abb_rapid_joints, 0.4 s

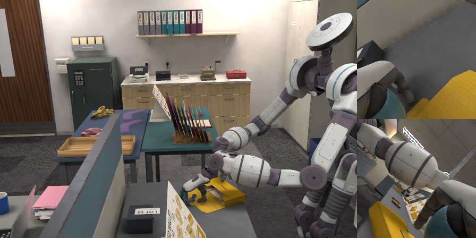R joints 36 35 -41 98 109 -37 -83, 621 16 871, 31 61 -73, 7 75 66, 16, tips 21 32 153, 23 84 155, 9 54 93. L joints 48 17 -32 80 13 -69 30, 818 127 800, -2 0 -100, -100 -1 2, 28, tips 24 -25 133, 25 -91 134, 9 -54 93. Torso joints 532. Base. Camera 1187 1667 1714, -19 -94 -28, -98 20 -3
T_ROB_R: MoveAbsJ [36.1,34.9,-41.4,98.2,109.1,-36.6,-83.2], vmax, fine, tool0;
T_ROB_R: g_MoveTo 16.3;
T_ROB_R: Set_thumb [21.3,32.1,152.8];
T_ROB_R: Set_index [22.8,83.6,155.0];
T_ROB_R: Set_middle [8.9,54.1,92.5];
T_ROB_L: MoveAbsJ [47.8,16.9,-32.3,80.1,13.0,-69.1,29.8], vmax, fine, tool0;
T_ROB_L: g_MoveTo 27.6;
T_ROB_L: Set_thumb [24.0,-24.8,132.9];
T_ROB_L: Set_index [24.7,-91.2,134.2];
T_ROB_L: Set_middle [8.7,-54.4,92.6];
Set_torso [531.8];
Set_base [0.0,0.0,0.0];

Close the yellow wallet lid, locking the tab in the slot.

T_ROB_R: MoveAbsJ [35.8,34.2,-41.2,96.9,109.7,-37.2,-84.6], vmax, fine, tool0;
T_ROB_R: g_MoveTo 46.7;
T_ROB_R: Set_thumb [24.2,2.0,153.2];
T_ROB_R: Set_index [22.7,83.7,155.1];
T_ROB_R: Set_middle [8.9,54.0,92.5];
T_ROB_L: MoveAbsJ [47.7,17.2,-32.2,80.5,13.1,-69.5,29.7], vmax, fine, tool0;
T_ROB_L: g_MoveTo 28.0;
T_ROB_L: Set_thumb [24.0,-24.6,133.1];
T_ROB_L: Set_index [24.3,-92.2,135.7];
T_ROB_L: Set_middle [8.7,-54.4,92.8];
Set_torso [530.3];
Set_base [0.0,0.1,0.0];
